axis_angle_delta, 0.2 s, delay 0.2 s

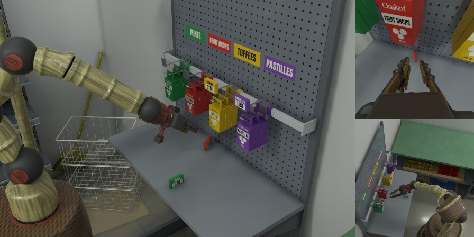R 585 233 161, 45 62 -64, 83 -56 3, 27. Base. Camera 604 -994 924, -4 86 -51, 100 3 -4

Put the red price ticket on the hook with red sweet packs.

position: 4.0 4.8 -7.6; rotation: -0.25 0.28 0.93 9.4
base: 0.0 0.0 0.0
